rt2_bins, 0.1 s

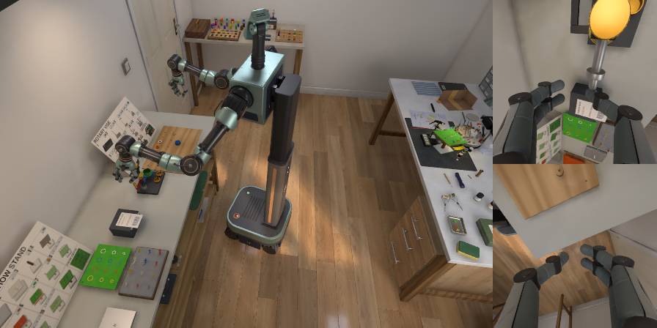R 649 -149 211, 0 0 -100, 100 -10 1, 17, tips 0 -18 146, 12 16 147, -12 16 147. L 533 582 203, 21 20 -96, -92 -30 -26, 31, tips 0 25 146, 12 -23 147, -12 -23 146. Base. Camera -392 1206 1384, 26 -61 -75, -92 -39 0

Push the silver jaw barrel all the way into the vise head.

0 128 128 128 128 128 128 219 128 128 128 128 128 128 128 128 128 129 124 128 128 128 128 193 128 128 128 128 128 128 128 128 128 128 128 128
